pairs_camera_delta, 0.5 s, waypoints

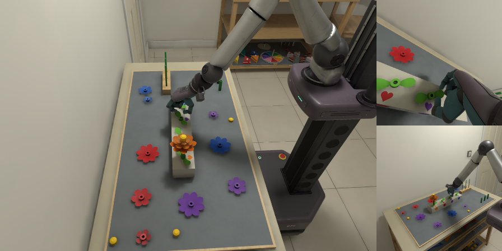R -33 -51 1065, -2 70 72, -99 -14 10, 11, tips 17 28 106, 17 65 108, 7 43 73, -10 41 65, -21 39 59. Base. Camera 819, 2 -70 -72

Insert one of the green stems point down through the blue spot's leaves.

position x=-35 y=-181 z=+56 rotation rx=+0.1 ry=+3.7 rz=+6.7 grip=+1 thumb thumb_x=+0 thumb_y=+0 thumb_z=+1 index index_x=+0 index_y=+0 index_z=+0 middle middle_x=+0 middle_y=+0 middle_z=+1 ring ring_x=+0 ring_y=-1 ring_z=+1 little little_x=+0 little_y=+0 little_z=+0 | base forward=+0 left=+0 turn_left=+0.0
